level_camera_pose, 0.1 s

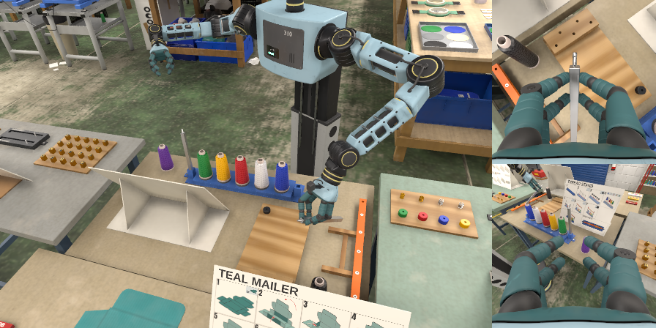R -406 626 1424, 23 40 -89, -97 0 -26, 28, tips 18 -22 131, 19 22 131, -19 22 131, -19 -22 131. L 136 806 695, -45 83 -32, -58 1 82, 7, tips 19 12 130, 19 -11 130, -19 -11 130, -19 12 130. Base. Camera 968, -4 64 77, 100 7 0
R399656606523540411403500474028t500500500i500500500m500500500r500500500 L534701424455583468442501582007t500500500i500500500m500500500r500500500 B500500500

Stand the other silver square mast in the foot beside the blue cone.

R399656606523540411403500475028m500501500 L532696432440573469454500589000t500476487i500535476m500533477r500466477
